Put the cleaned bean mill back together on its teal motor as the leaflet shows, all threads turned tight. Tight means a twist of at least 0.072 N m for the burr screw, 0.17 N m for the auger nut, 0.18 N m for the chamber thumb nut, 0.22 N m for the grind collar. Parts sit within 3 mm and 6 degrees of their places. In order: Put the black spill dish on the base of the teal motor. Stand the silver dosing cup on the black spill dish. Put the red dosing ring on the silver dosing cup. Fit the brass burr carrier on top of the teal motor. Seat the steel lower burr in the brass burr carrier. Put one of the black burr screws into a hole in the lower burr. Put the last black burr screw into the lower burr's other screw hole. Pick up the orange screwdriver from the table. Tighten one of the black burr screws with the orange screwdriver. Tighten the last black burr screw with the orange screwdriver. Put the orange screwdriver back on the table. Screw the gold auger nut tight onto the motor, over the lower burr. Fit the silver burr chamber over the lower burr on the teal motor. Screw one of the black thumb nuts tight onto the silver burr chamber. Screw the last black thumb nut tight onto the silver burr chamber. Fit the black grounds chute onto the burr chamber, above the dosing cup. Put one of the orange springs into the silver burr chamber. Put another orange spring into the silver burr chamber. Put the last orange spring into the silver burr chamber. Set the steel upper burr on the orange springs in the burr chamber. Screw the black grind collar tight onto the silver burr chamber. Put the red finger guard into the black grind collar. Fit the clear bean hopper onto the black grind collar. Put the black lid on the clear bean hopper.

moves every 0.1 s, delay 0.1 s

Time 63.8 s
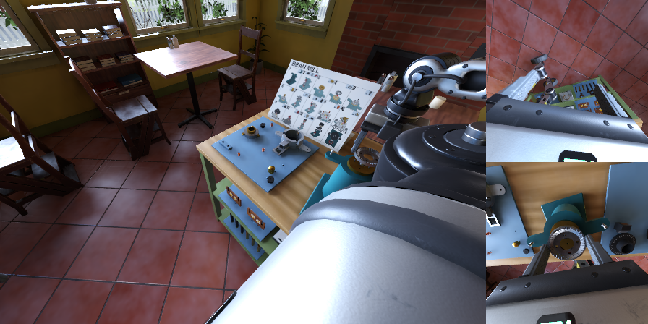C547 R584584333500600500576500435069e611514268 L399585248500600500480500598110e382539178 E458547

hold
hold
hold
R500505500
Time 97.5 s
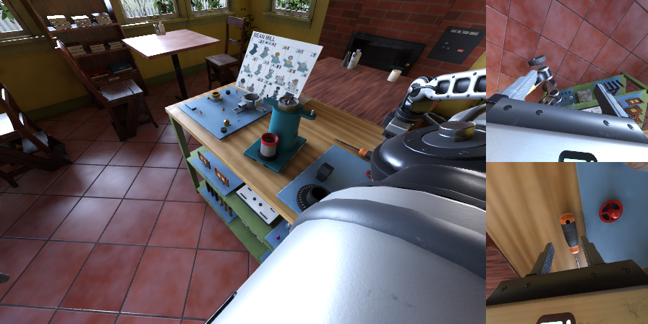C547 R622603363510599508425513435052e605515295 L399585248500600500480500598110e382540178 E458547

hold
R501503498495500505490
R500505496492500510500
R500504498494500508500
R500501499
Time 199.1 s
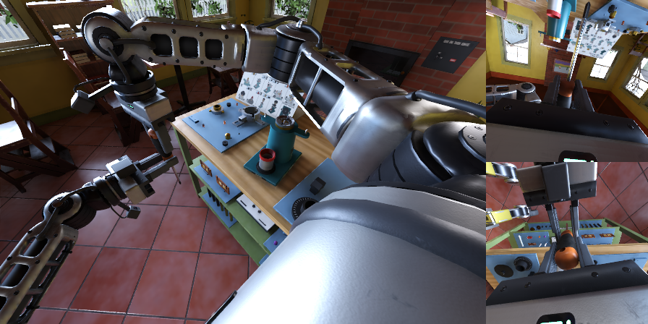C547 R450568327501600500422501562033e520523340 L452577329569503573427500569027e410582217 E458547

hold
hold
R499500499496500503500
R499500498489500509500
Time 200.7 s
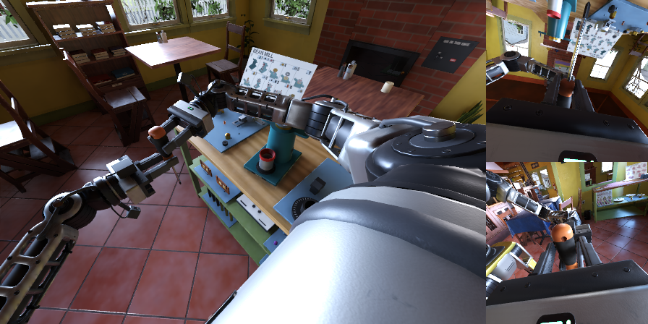C547 R448565324439510422421500562046e546559334 L453577329569504573427500569027e410582217 E458547

hold
R499499499500500500500
hold
hold
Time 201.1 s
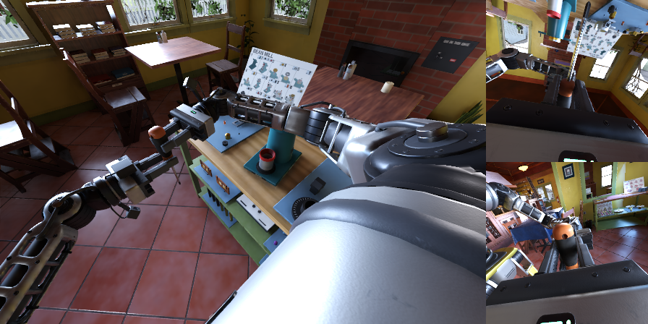C547 R448565324438506421421500562033e546560334 L452577329569504573427501569027e410582217 E458547

R500500500 L501499500501500500525
hold
hold
hold
L494501494
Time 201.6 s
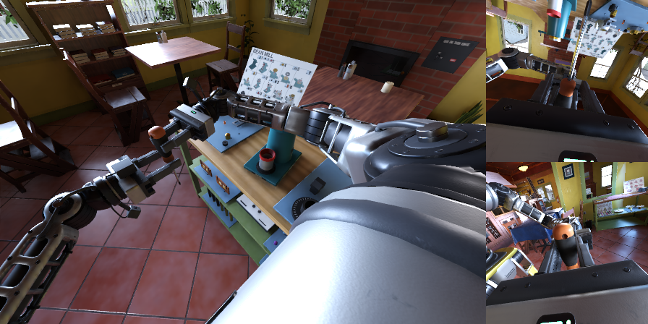C547 R448565324438506421421500562033e546560334 L453577329569503573427500569052e410582217 E458547

L484500484
L476499475
L474499470499500501500
R508507503507499495500 L473501464493503507500
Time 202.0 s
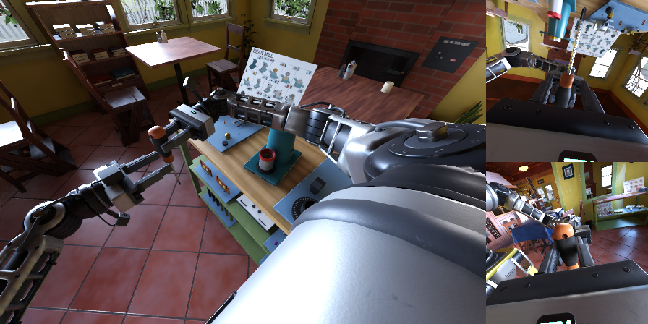C547 R448565324438506421421500562033e546560334 L445577321569503573427500569052e405581207 E458547

R522521511519498485500 L472505455484509516500
R536533519532496476500 L471508448479514524500
R548541526541495471500 L470509444477515527500
R553543531546495468500 L468509443478514529500
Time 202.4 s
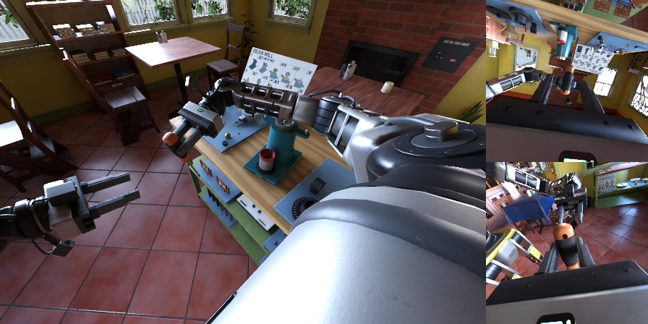C547 R463578332452557433418499557033e554548337 L431580298571544554440500580052e389564196 E458547

R554540534548495468500 L466509442479515531500
R553532533546495470500 L465508442481515532500
R550522531543494474500 L464507442483515533500
R547501525532491482500 L463506442484515534500
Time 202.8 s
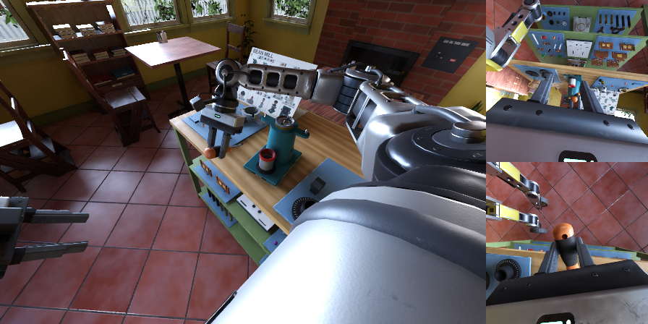C547 R483592344487597480414500552033e561539337 L418583276553581527456499590052e383548189 E458547

R544475516515488492500 L462504443486514534500
R549467509504486498500 L465502449489513531500
R557477506500484499500 L471501459491511527500
R563488506499484499500 L480501473494507519500
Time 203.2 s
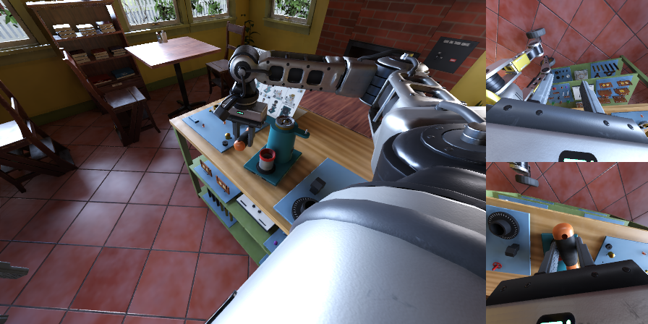C547 R508582351500600501405499532032e577531330 L402585251507600502476499597052e382540180 E458547

R565494507499485499500 L490500489
R564496507500485500500 L497500498499501502500
R564498507500485500500 L500500500
R565499507500485500500e530486460
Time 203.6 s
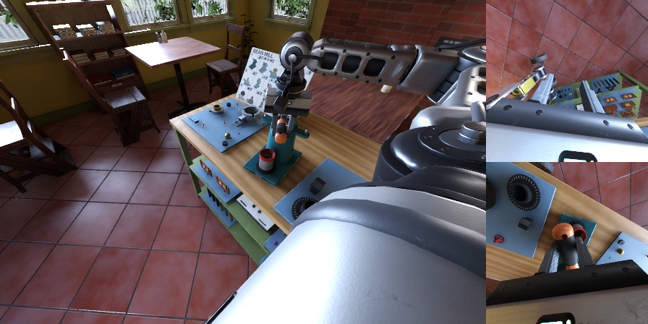C547 R536580354500600500400500509032e596524313 L399585248500600500479500598052e382539178 E458547

R565500508500485500500e525488461
R565503508500485500500e519492466
R564508507500485499500
R561517507501484499500
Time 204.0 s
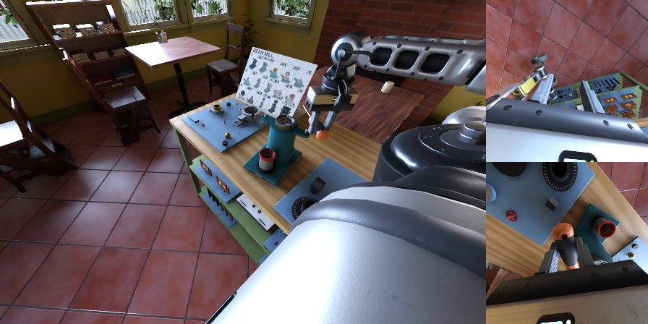C547 R561581357499600500401499490032e605520298 L399585248500600500479500598052e382539179 E458547

R557529506501484499500
R553537506501484500500
R551540506500485500500
R550540506500485499500e499507504
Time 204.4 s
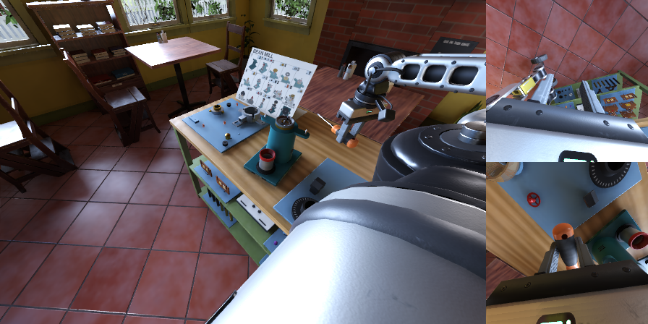C547 R589597360499600500407499464032e606519294 L399585248500600500479500598052e382539179 E458547

R550541506501484499500e498512508
R550541507501484500500e495513514
R549541506501485500500e492516520 Le500501500
R544537506501486500500e490517523
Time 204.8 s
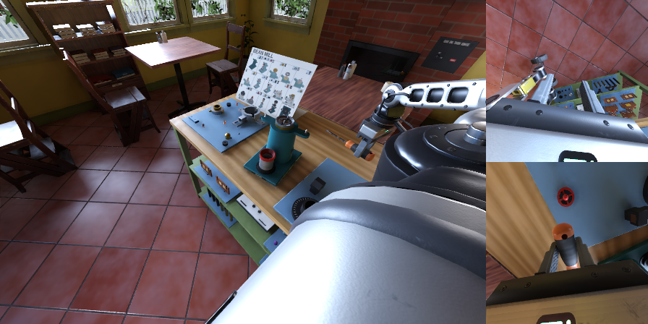C547 R609613362499600500416499446032e604525300 L399585248500600500479500598052e382539179 E458547

R537531505500488500500 Le500498501
R525520504500492499500
R510507504
R501501501501499500500
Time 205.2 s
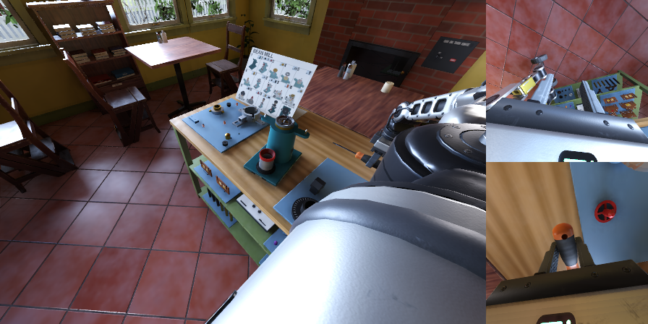C547 R623625363500600500425500434032e599529308 L399585248500600500479500598052e382539178 E458547

hold
hold
R499509501
R499517500
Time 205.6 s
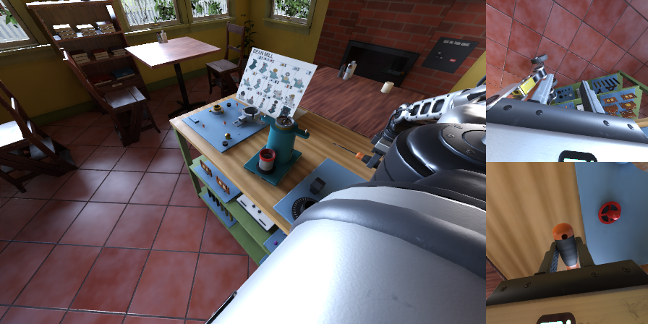C547 R623626363500600500425500434032e598530309 L399585248500600500479500598052e382539179 E458547

R499520501
R500519500
R501517500
R501515500
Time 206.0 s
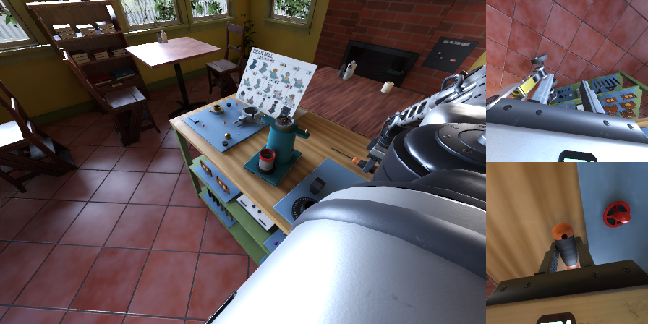C547 R622633363500600500425500434032e591533319 L399585248500600500479500598052e382539178 E458547

R500509500
R500503500500500500514
hold
hold
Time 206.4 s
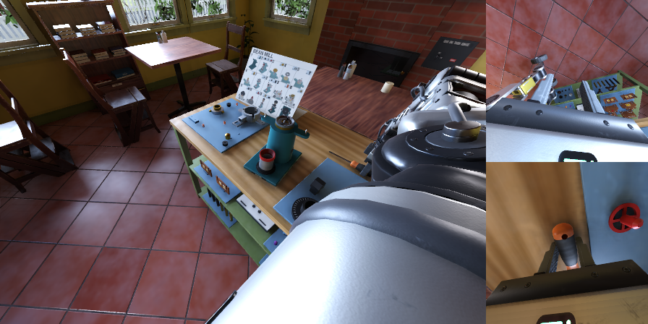C547 R623637363500600500425500434046e588535321 L399585248500600500479500598052e382539179 E458547

hold
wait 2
R499488499
R499475499
R497470500500498500500e524482473 Le499500500
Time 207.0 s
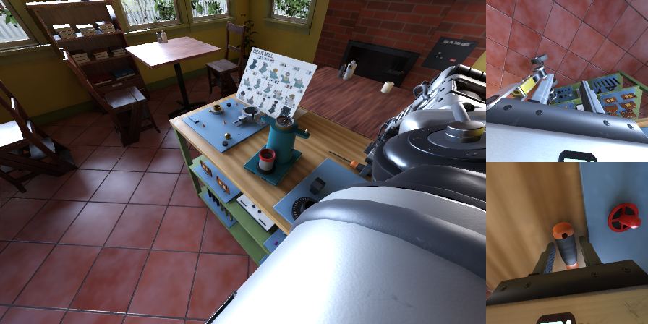C547 R622631363499600500425500434046e594531315 L399585248500600500479500598052e382539178 E458547

R488467501500490500500e518481476
R476462504500480500500
R463460507500469500500
R454463508500461499496
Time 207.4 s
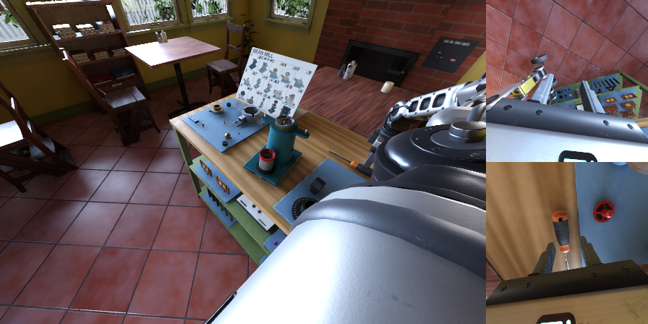C547 R612616365500600500446500416046e601522305 L399585248500600500479500598052e382539179 E458547

R449464509500458500500
R448464508499458500500
R448464508499458500500
R449465508500458501500e498504505
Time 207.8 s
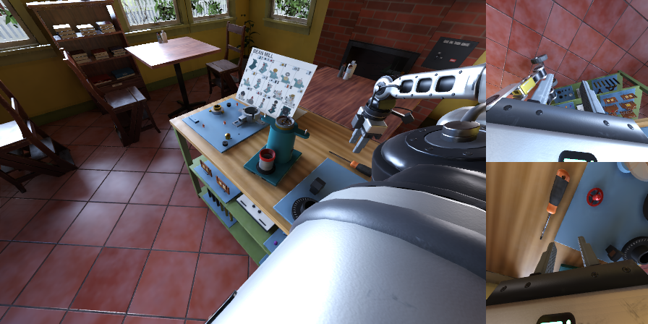C547 R593602368501600500498500400042e602518302 L399585248500600500479500598052e382539179 E458547

R449465508500458501500e496507509
R448466508499459500500e492508515
R444473509499458500500
R441481509499457500500
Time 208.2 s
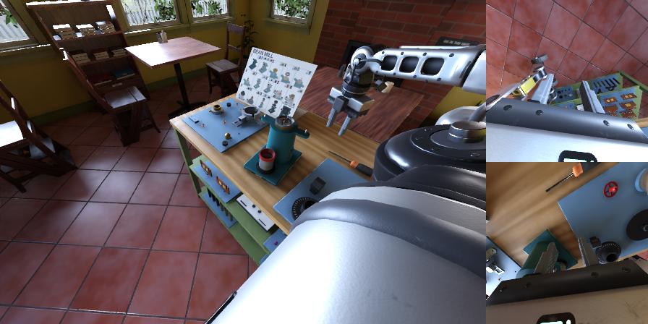C547 R567585372500600500565500424042e599521308 L399584248500600500479500598052e382539179 E458547

R439490510500458500500
R438497510500459501500
R438499510499459500500
R438499510500459500500
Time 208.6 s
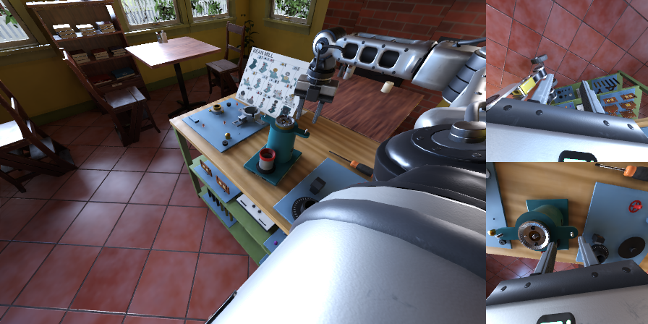C547 R541582377500600500597500477042e587528322 L399584248500600500479500598052e382539179 E458547

R438501510500459500500
R441502509500461500500e458510527
R450503508500467501500
R464503506500476501500
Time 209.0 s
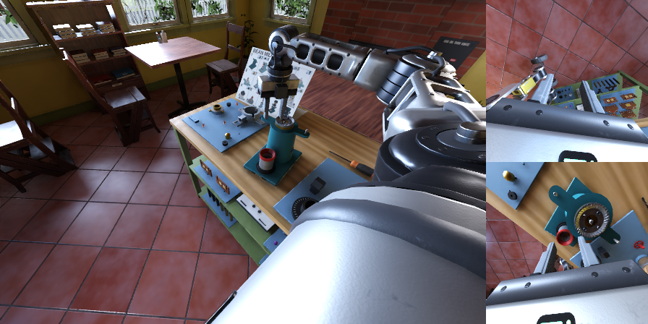C547 R518582380500600500596500529042e570533334 L399585248500600500479500598052e382539178 E458547

R482503502500487500500 L500500500
R495501501
hold
hold
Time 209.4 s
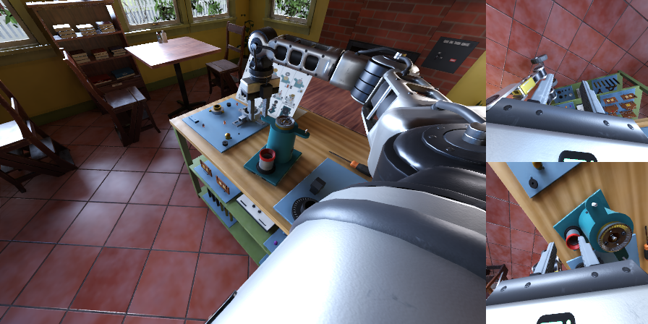C547 R511583382500600500589500545042e566534336 L399585248500600500479500598052e382539179 E458547

B502500500
B509500500
B522500500
B537500500
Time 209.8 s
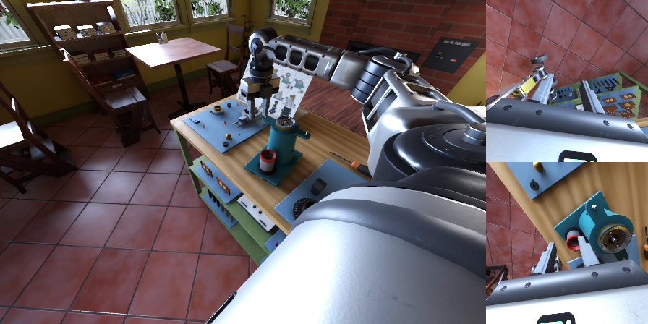C547 R511583382500600500590500544042e567534335 L399584248500600500479500598052e383539178 E458547

B549500500
B556500500
B559500500
B557500500
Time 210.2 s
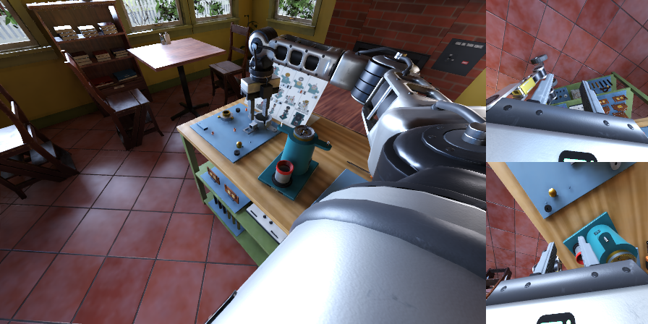C547 R511583382500600500590500544042e566534336 L399585248500600500479500598052e382539179 E458547

B551500500
B541500500
B528500500
B513500500
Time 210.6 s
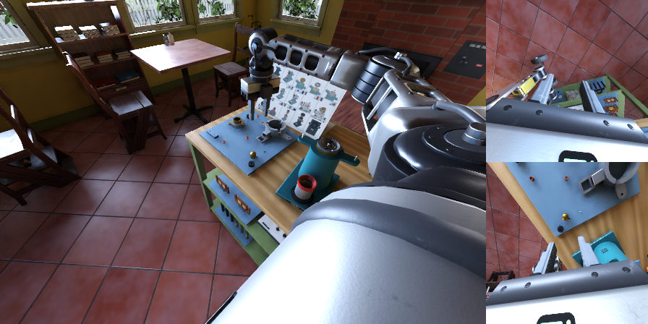C547 R511583381500600500590500544042e566534335 L399585248500600500479500598052e382539178 E458547

hold
hold
hold
hold
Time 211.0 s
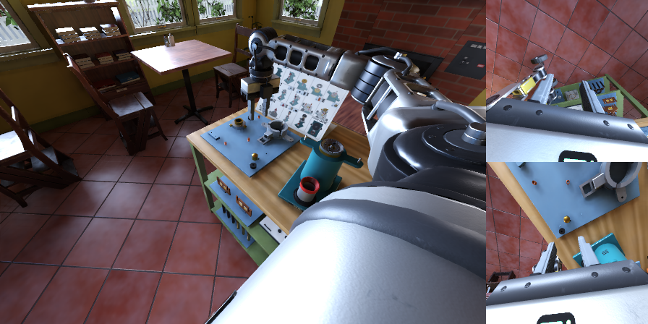C547 R511583382500600500590500544042e566534336 L399585248500600500479500598052e382539179 E458547

hold
hold
R500515500
R500531500
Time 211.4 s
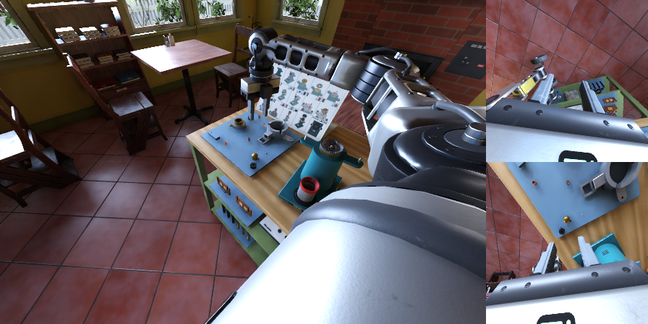C547 R511588382500600500590500544042e566535335 L399585248500600500479500598052e382539179 E458547

R500545500
R500552501
R500555501
R499553500
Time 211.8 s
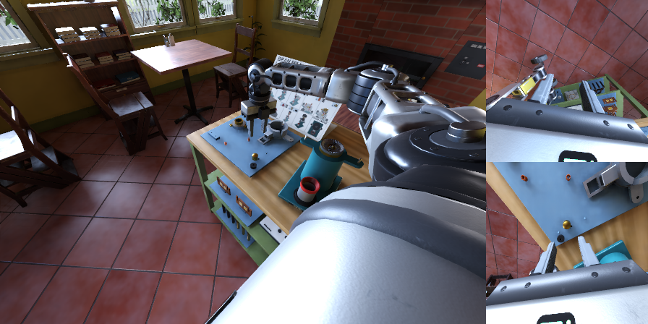C547 R511610382500600499590500544042e564541335 L399585248500600500479500598052e382539179 E458547

R500544500
R500533500
R500517500
R500505500
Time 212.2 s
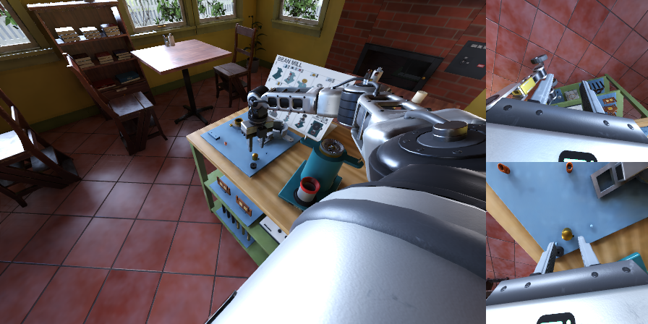C547 R511622382500600499590500544042e561547335 L399585248500600500479500598052e382539178 E458547

R500500500
hold
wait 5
R501510500
R501521500
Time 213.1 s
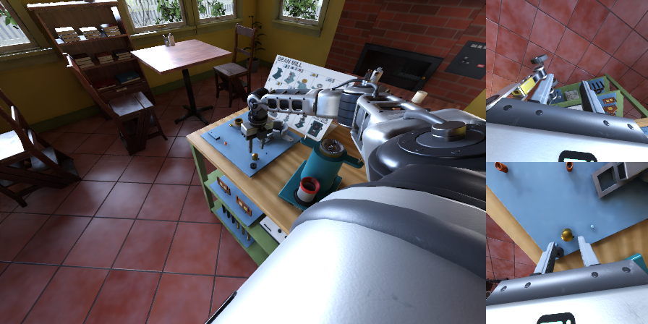C547 R511622382500600500590500544042e561547335 L399585248500600500479500598052e382539179 E458547

R500524500
R499520500
R500512500
R500505500500500500471
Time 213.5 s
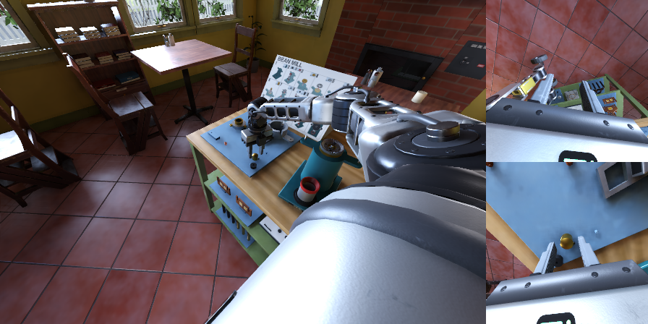C547 R511632382500600500590500544042e558551334 L399585248500600500479500598052e382539179 E458547

R500501500
hold
hold
hold
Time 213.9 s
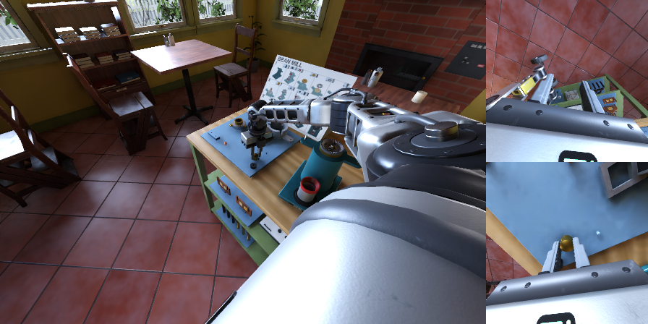C547 R511632382500600500590500544024e558551334 L399585248500600500479500598052e382539179 E458547

hold
R500493500
R501485500
R506473501
R513463501
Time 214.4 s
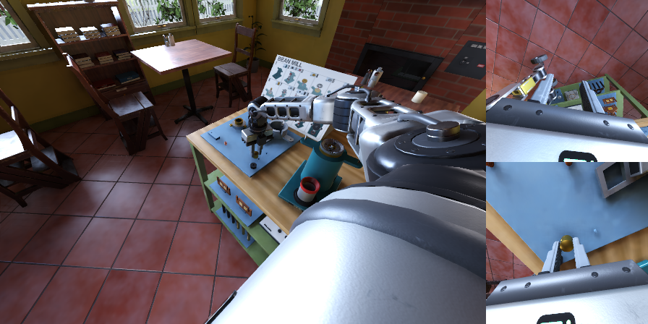C547 R513624382500600500590500544024e561548334 L399585248500600500479500598052e382539178 E458547

R522455502
R529452503
R532452503
R532452503
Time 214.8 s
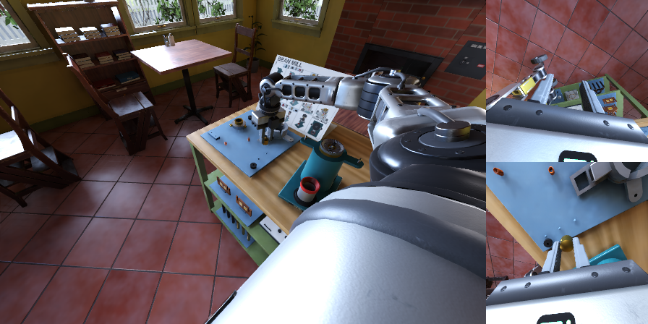C547 R524606383500600500590500544024e573538332 L399585248500600500479500598052e382539179 E458547

R531452503500499500500
R530454503
R525462502
R519471501
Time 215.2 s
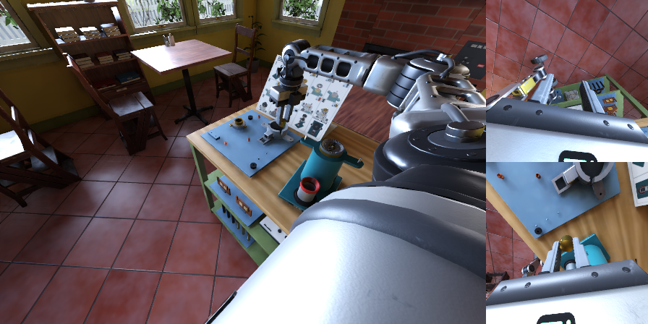C547 R536586384500600500589500545024e581532327 L399585248500600500479500598052e382539179 E458547

R511484501
hold
hold
hold
hold
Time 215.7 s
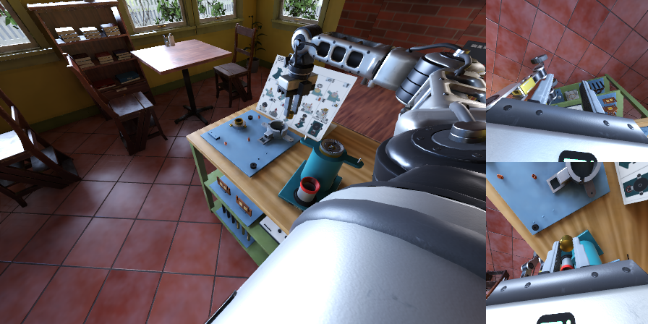C547 R539582384500600500589500545024e582531326 L399585248500600500479500598052e382539179 E458547

B498500500
B491500500
B478500500
B464500500
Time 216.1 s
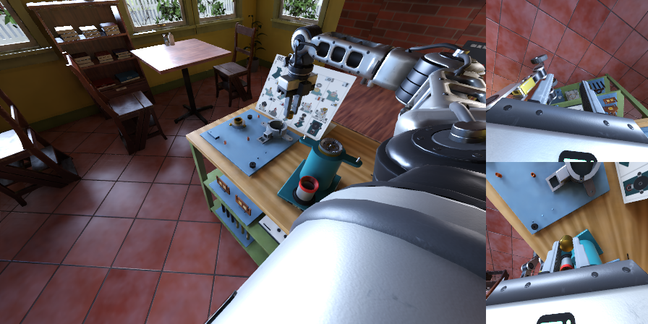C547 R539583384500600500589500545024e583531326 L399585248500600499479501598052e383539178 E458547

B452500500
B444500500
B442500500
B445500500
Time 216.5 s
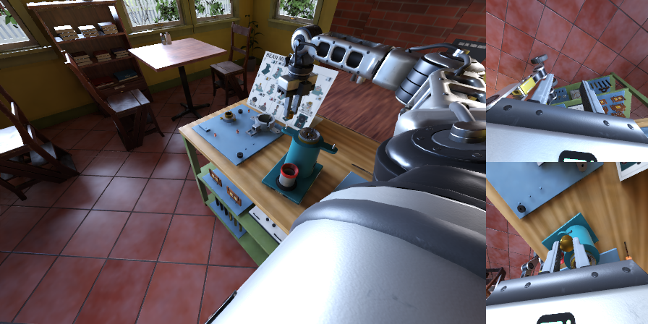C547 R539582384500600500589500545024e582531326 L399585248500600500479500598052e382539179 E458547

B453500500
B464500500
B478500500
hold
